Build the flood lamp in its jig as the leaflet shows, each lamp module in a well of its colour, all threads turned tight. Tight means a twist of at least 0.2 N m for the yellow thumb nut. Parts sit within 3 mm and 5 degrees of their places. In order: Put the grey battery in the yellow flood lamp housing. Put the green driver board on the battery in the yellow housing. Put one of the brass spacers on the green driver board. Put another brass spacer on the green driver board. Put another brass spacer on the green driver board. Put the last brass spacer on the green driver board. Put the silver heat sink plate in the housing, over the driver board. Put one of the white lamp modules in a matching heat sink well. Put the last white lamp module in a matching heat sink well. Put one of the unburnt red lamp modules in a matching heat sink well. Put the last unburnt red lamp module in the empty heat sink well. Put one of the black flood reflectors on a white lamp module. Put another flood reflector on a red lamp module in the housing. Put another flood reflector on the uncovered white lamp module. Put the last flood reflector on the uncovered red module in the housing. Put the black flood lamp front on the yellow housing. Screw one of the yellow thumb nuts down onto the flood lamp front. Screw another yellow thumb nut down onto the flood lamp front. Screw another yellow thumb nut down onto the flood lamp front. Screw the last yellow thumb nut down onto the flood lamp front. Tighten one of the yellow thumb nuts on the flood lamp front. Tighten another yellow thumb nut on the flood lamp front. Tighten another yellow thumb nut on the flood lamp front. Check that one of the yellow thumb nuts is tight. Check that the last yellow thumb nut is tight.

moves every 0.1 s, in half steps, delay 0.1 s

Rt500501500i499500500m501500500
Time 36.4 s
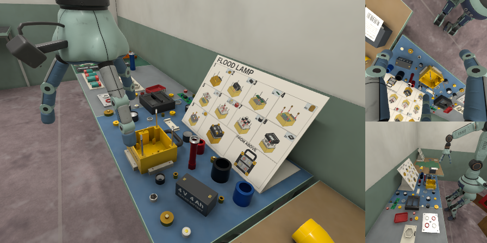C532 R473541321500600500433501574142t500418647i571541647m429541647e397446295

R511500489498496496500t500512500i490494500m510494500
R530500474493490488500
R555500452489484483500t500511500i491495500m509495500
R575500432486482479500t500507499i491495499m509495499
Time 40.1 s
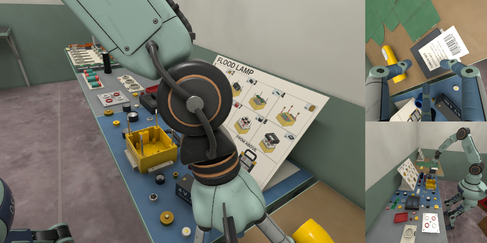C532 R529578289536591478424542549067t500459646i535521647m465521647e441466317

B524538488
B524538488
B524537488
B524536488
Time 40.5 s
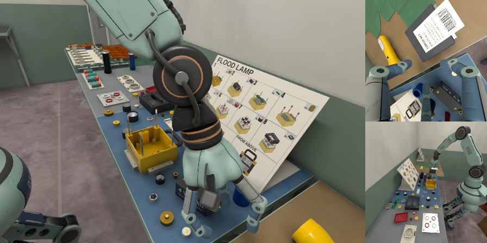C532 R526578303535591476426542552067t500459646i535521647m465521647e439466335

B523536489
B522534490
B520532490
B519530490
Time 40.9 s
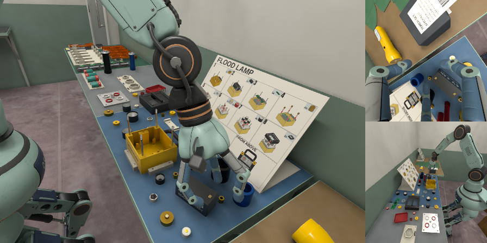C532 R523578317534591475427542554067t500459646i535521647m465521647e438466352

B518527491
B516524492
B513521493
B511518494
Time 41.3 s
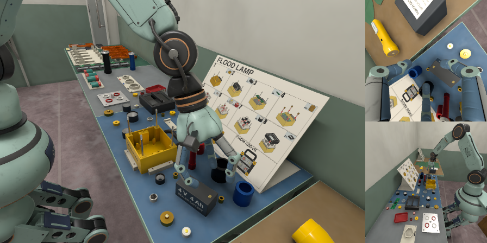C532 R522578327533591474429542556067t500459646i535521647m465521647e438466365

B509514496
B507510497
B504506498
hold
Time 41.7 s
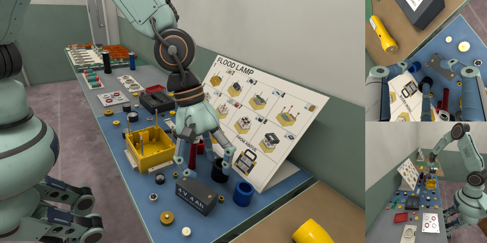C532 R521578332533591474430542557067t500459646i535521647m465521647e438466372

R500500498
hold
hold
hold
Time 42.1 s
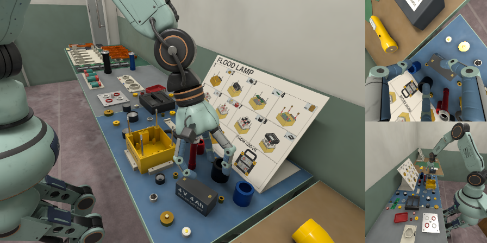C532 R521578332533591474430542557067t500459646i535521647m465521647e438466372

hold
hold
R498516500
R498534500
R496550500
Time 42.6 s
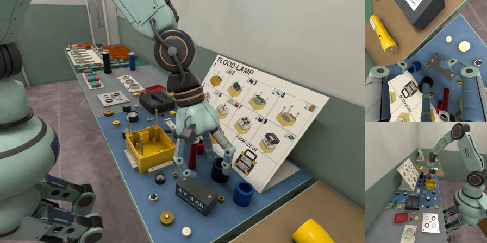C532 R521580332533591474430542557067t500459646i535521647m465521647e438467372

R496556502
R496550502
R496536500
R496520500
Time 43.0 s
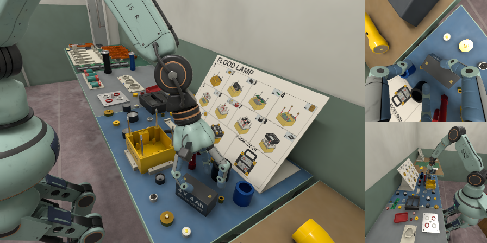C532 R521591332533591474430542557067t500459646i535521647m465521647e443472371

hold
hold
hold
hold
R496514502
